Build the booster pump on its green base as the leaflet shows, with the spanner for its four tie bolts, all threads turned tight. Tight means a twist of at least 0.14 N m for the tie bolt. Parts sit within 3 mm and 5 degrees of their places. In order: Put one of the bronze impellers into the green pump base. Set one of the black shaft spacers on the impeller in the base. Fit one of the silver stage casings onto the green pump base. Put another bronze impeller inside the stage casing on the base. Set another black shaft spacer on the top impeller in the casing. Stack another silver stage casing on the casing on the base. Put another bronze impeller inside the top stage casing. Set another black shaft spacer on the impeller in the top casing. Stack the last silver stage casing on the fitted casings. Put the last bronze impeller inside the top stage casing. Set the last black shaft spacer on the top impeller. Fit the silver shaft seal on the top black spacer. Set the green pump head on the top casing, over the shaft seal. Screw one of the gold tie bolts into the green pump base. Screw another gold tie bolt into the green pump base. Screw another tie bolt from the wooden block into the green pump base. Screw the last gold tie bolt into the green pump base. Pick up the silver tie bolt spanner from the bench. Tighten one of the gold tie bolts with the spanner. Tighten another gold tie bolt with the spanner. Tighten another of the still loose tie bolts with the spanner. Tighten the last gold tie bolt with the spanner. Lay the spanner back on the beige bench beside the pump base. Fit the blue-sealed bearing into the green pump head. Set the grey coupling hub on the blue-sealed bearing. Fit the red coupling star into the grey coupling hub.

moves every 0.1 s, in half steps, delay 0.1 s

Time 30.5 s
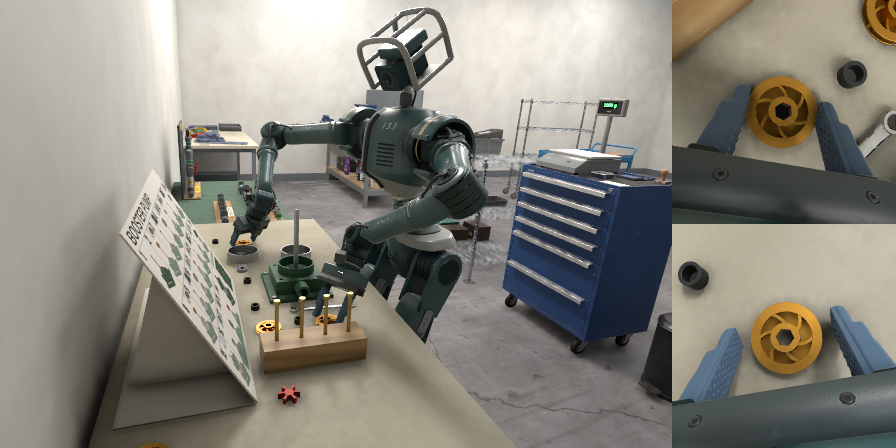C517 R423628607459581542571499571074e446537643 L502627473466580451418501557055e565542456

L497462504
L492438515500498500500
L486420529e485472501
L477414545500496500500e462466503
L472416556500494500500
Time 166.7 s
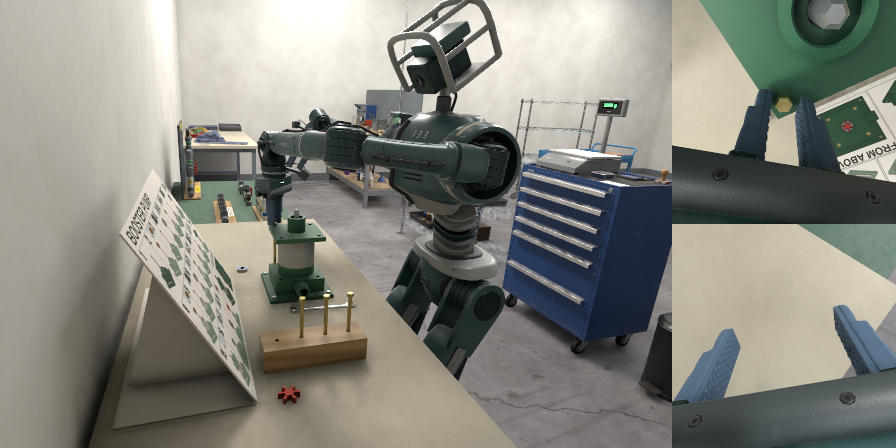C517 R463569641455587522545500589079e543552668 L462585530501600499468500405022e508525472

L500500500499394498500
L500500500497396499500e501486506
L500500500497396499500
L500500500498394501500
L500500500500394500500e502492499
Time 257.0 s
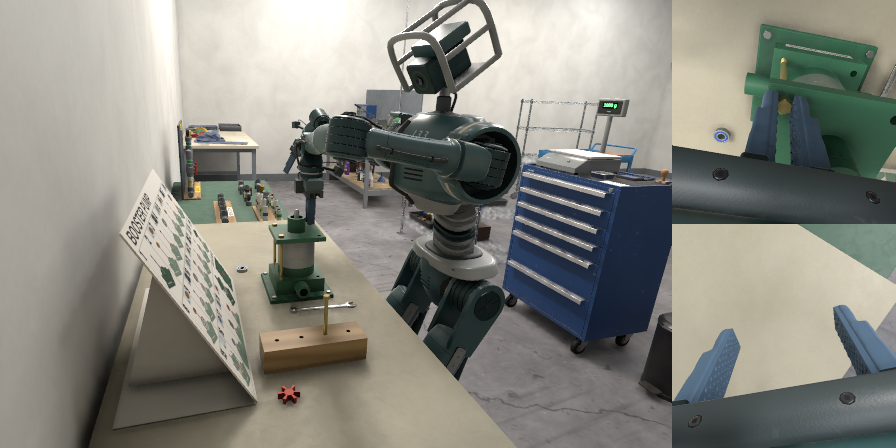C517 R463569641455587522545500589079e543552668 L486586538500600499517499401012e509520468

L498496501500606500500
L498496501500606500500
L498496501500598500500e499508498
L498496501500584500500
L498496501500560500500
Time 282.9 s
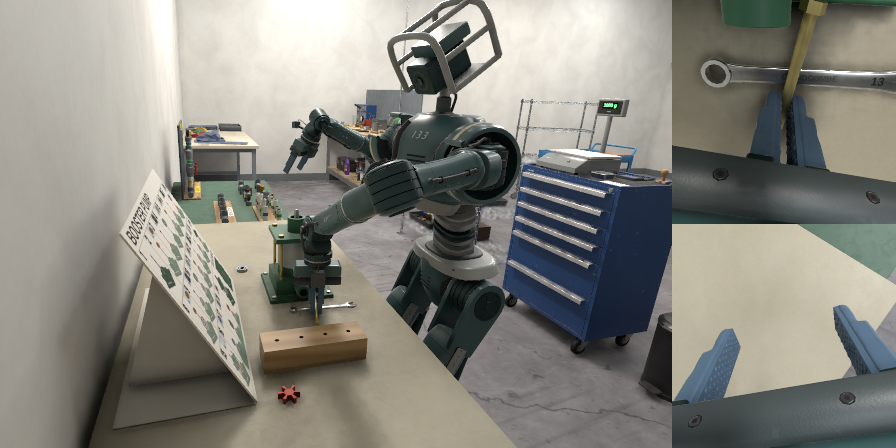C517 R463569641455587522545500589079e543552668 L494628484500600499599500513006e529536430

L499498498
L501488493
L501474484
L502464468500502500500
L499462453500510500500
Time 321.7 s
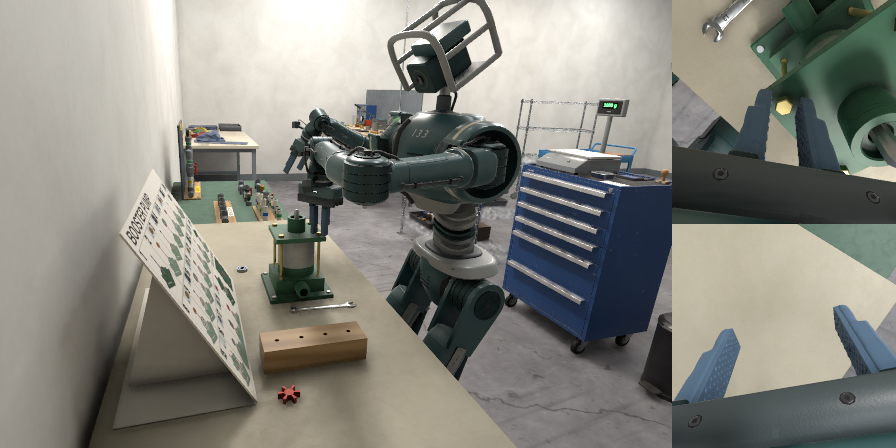C517 R463569641455587522545500589079e543552668 L494586514500600499415500553022e518535444

hold
hold
hold
hold
L500500500500516500500
L500500500500546500500
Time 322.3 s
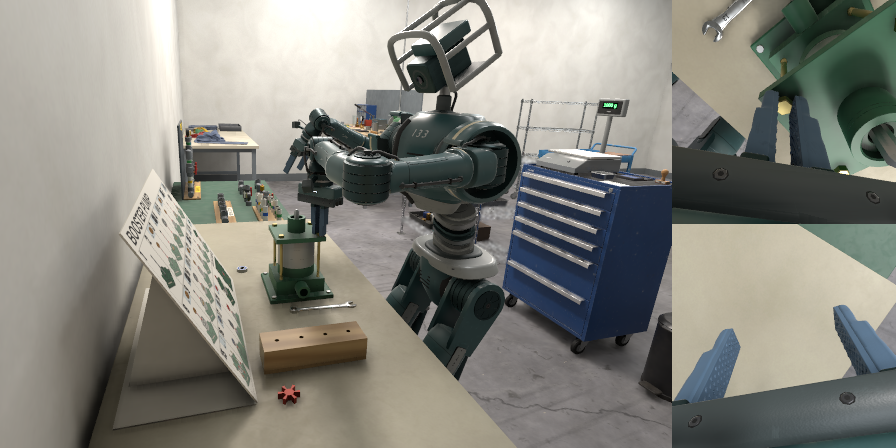C517 R463569641455587522546500589079e543552668 L494586514500600499416500554012e518535444

L500500500500574500500
L500500500500592500500
L500500500500600500500
L500500500500604500500e500494500
L500500500500606500500
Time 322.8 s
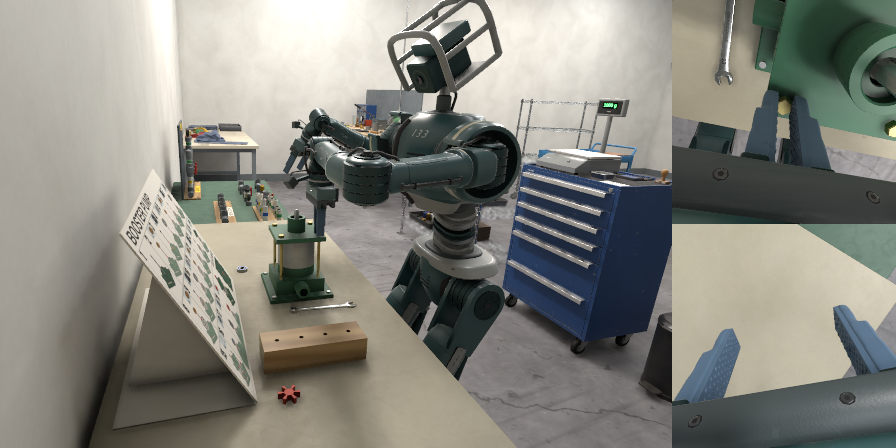C517 R463569641455587522545500589079e543552668 L494586514500600499477501597012e518535444

L502500499500606500500
L502500499500604500500
L502500499500604500500
L502500499500604500500
L502500499500606500500e501494497
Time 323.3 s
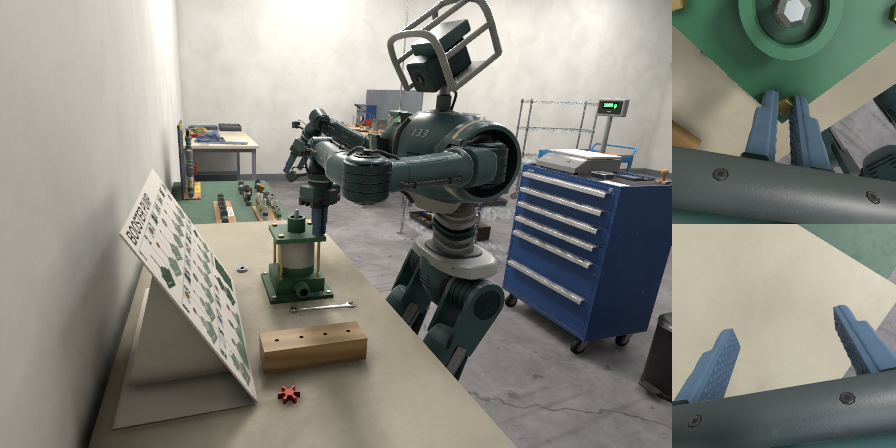C517 R463569641455587522546500589079e543551668 L494586514500600499568501574012e518535444

L502500499500606500500
L500500500500606500500
L499500498500604500500
L499500498500604500500
L499500498500606500500
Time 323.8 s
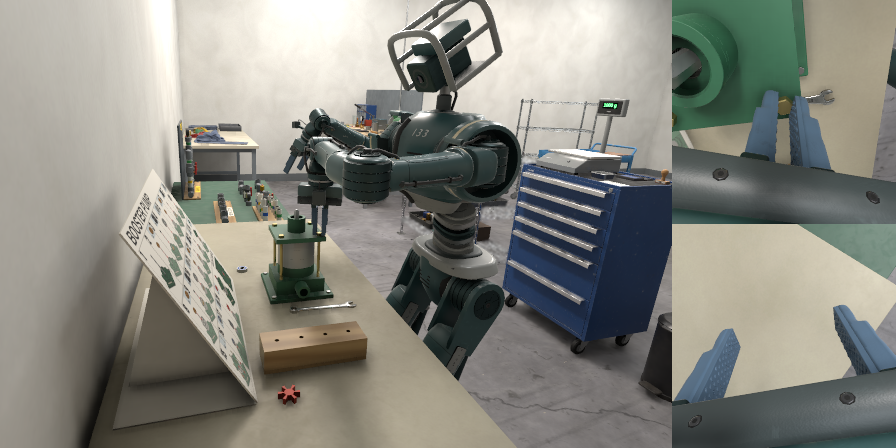C517 R463569641455587522545500589079e543551668 L494586514500600499599500485012e518534444

L499500498500604500500
L499500498500604500500e501492497
L499500498500604500500
L499500498500604500500
L499500498500606500500
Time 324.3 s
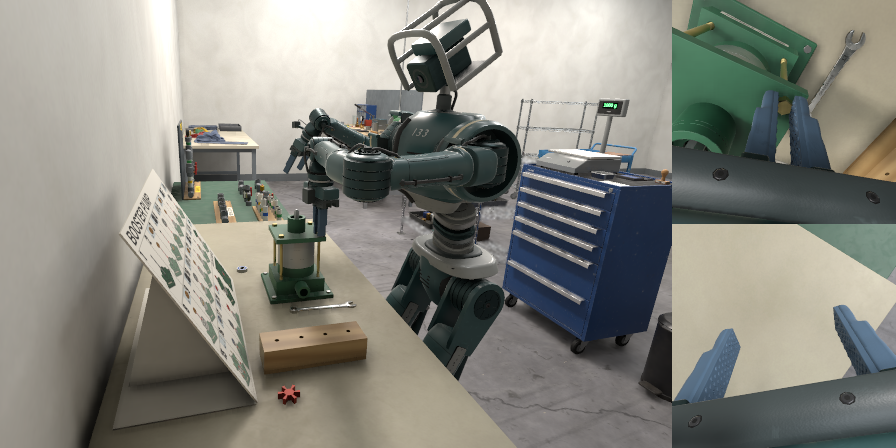C517 R463569641455587522545500589079e543551668 L494586514500600499543499410012e518534444

L499500498500604500500
L500500500500604500500
L500500500500604500500
L498500501500606500500
L498500501500598500500
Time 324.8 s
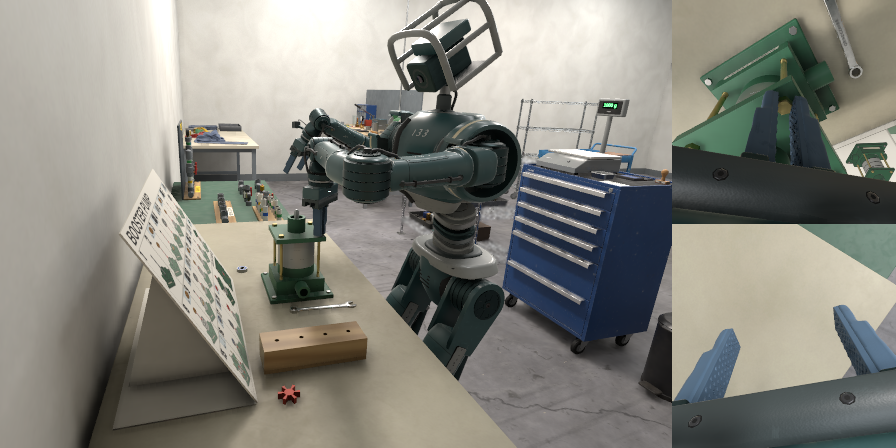C517 R463569641455587522545500589079e543551668 L494587514500600499450499414012e518534444

L498500501500586500500e498492501
L500500500500560500500
L500500500500528500500
L500500500500508500500
hold
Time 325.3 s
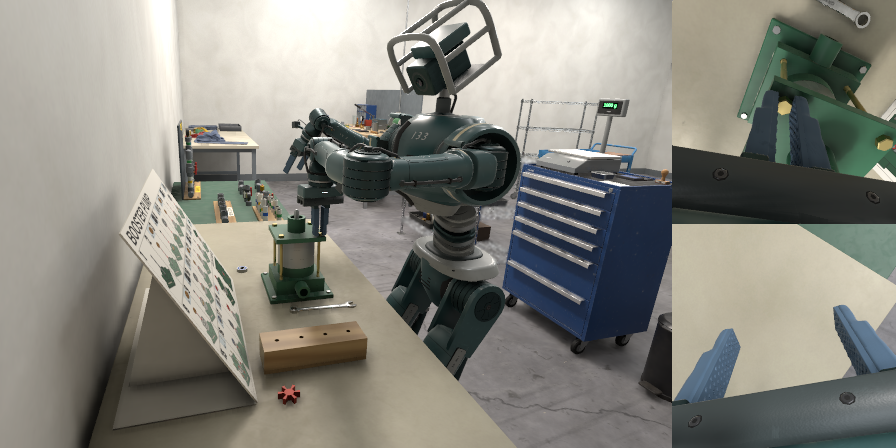C517 R463569641455587522545500589079e543553668 L494587514500600499412499453012e518533444

hold
L500500500500500500510
hold
hold
hold
L500500500500482500500
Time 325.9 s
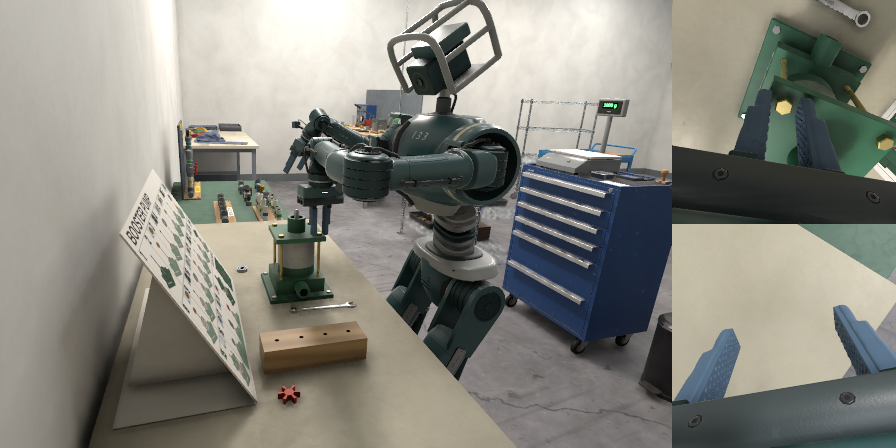C517 R463569641455587522545500589079e543553668 L494587514500600499412499453022e518533444

L500500500500452500500
L500500500500424500500
L500500500500406500500
L500500500500396500500
L500500500500392500500e499494503
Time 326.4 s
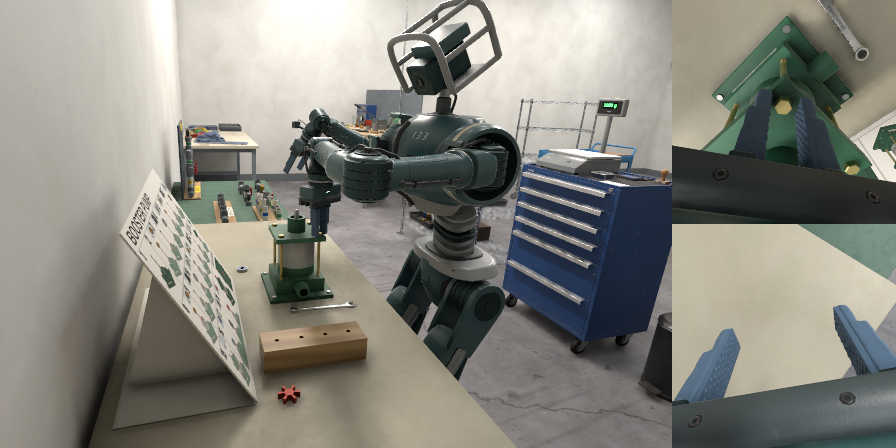C517 R463569641455587522546500589079e543553668 L494586514500600499445499416022e518534444

L500500500500392500500
L500500500500392500500
L500500500500392500500
L500500500500392500500
L500500500500392500500
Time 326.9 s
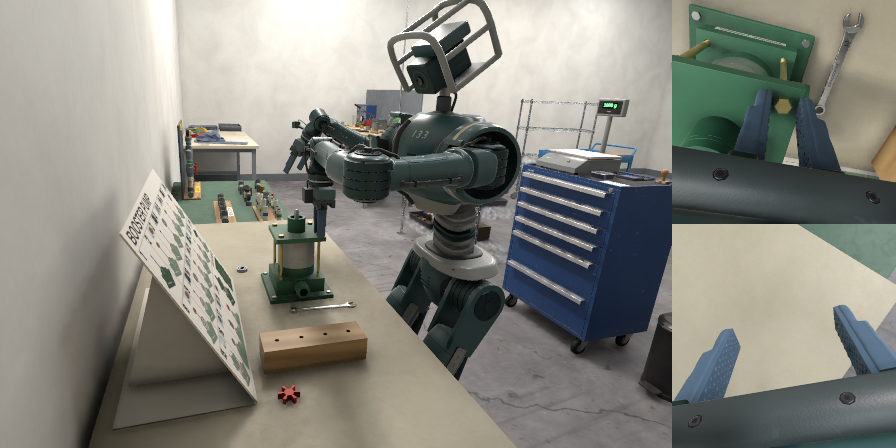C517 R463569641455587522546500589079e543552668 L494586514500600499541499409022e518534444

L500500500500392500500e500496500
L500500500500392500500
L500500500500392500500
L500500500500390500500
L500500500500390500500
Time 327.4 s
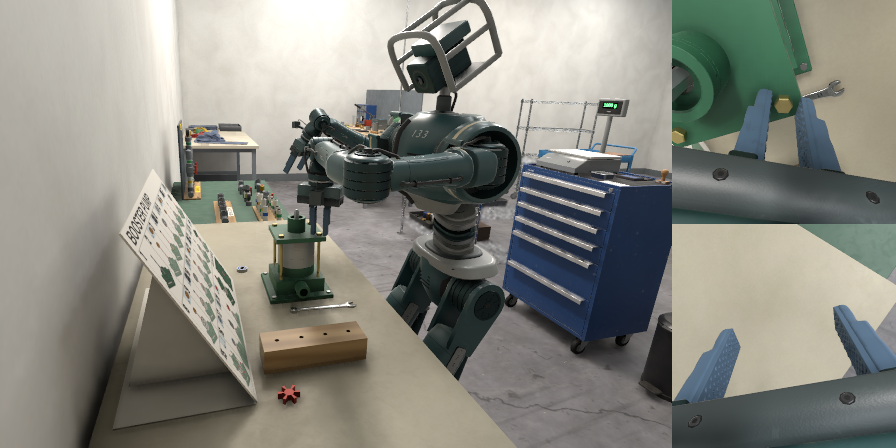C517 R463569641455587522546500589079e543552668 L494587514500600499599500486022e518534443

L501500502500392500500e498494501
L501500502500394500500
L498498501500392500500
L500498500500392500500
L500502500500400500500
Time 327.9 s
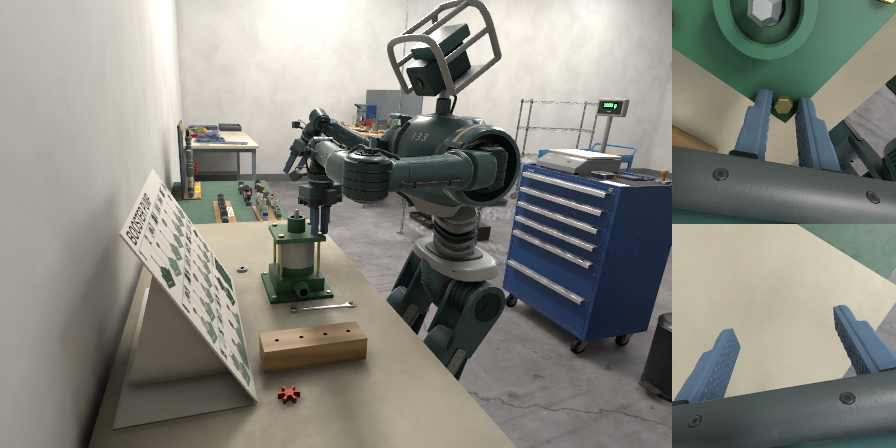C517 R463569641455587522546500589079e542553668 L494586514499600499564501577022e518534444

L500502500500412500500
L500500500500438500500
L500500500500470500500
hold
hold
